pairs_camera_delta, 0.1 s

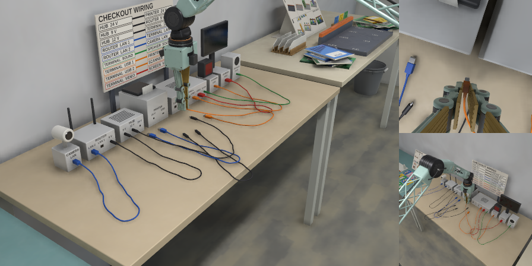R -64 -114 1704, 2 88 47, 44 -43 79, 11. Base. Camera 1567, -1 -88 -47

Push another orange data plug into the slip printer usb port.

position x=-37 y=+15 z=-14 rotation rx=-0.3 ry=+7.3 rz=+4.3 grip=-11 | base forward=+0 left=+0 turn_left=+0.0
